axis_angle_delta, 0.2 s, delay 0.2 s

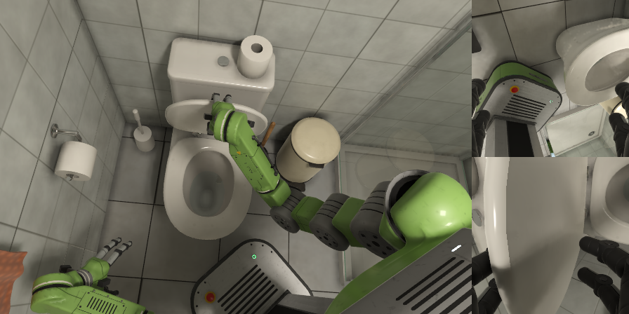R 579 -221 847, 49 -32 -81, -55 61 -57, 60, tips 18 -39 147, 18 38 147, -18 38 147, -18 -38 147. L 420 289 702, -1 -41 -91, 55 -76 34, 126, tips 18 74 147, 18 -74 147, -18 -74 147, -18 74 147. Camera 239 147 1762, 19 -32 -93, -65 -75 12

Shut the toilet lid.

right position: -5.9 5.9 -3.4; rotation: -0.60 -0.64 0.48 3.3; gripper: 6.0; thumb: 0.0 0.1 0.0; index: 0.0 0.0 0.0; middle: 0.0 0.0 0.0; ring: 0.0 0.0 0.0
left position: 0.0 0.0 0.0
